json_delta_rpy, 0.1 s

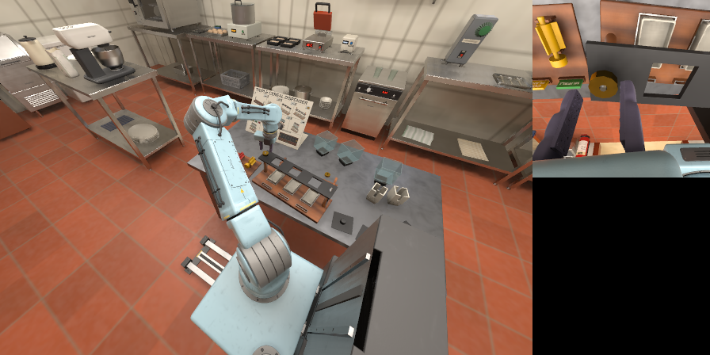R 326 -485 184, 0 -1 -100, -98 -18 0, 41. Base. Camera -20 119 778, 34 -55 -76, -85 -52 0

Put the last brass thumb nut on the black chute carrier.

{"arm": {"position": {"x": -4.1, "y": -1.9, "z": 2.8}, "rotation": {"roll": -0.3, "pitch": -0.1, "yaw": 2.9}, "grip": 0.63}}
